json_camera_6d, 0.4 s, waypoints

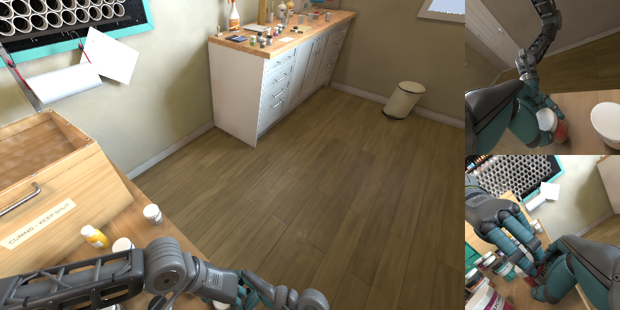R -22 385 529, -86 51 3, -37 -66 65, 40, tips 15 18 124, 23 74 125, 7 74 125, -10 42 56. L -27 356 496, -1 69 72, -100 -6 5, 40, tips 16 -20 124, 25 -75 125, 6 -75 125, -10 -44 55. Base. Camera 677, 0 -70 -71
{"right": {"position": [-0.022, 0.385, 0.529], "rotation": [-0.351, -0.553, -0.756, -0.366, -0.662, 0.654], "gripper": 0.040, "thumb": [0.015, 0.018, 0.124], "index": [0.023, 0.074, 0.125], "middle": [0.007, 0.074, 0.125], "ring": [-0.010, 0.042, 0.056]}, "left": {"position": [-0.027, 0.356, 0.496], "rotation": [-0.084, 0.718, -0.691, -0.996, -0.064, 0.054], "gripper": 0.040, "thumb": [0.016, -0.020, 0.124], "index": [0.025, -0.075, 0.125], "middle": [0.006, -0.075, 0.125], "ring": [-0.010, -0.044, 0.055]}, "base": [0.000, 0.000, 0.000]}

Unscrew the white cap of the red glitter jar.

{"right": {"position": [-0.022, 0.386, 0.529], "rotation": [-0.354, -0.562, -0.748, -0.336, -0.670, 0.662], "gripper": 0.026, "thumb": [0.019, 0.058, 0.110], "index": [0.021, 0.052, 0.119], "middle": [0.005, 0.053, 0.117], "ring": [-0.010, 0.042, 0.057]}, "left": {"position": [-0.027, 0.356, 0.496], "rotation": [0.463, 0.640, -0.613, -0.886, 0.326, -0.329], "gripper": 0.025, "thumb": [0.018, -0.049, 0.115], "index": [0.022, -0.059, 0.122], "middle": [0.006, -0.059, 0.120], "ring": [-0.010, -0.043, 0.056]}, "base": [0.000, 0.000, 0.000]}
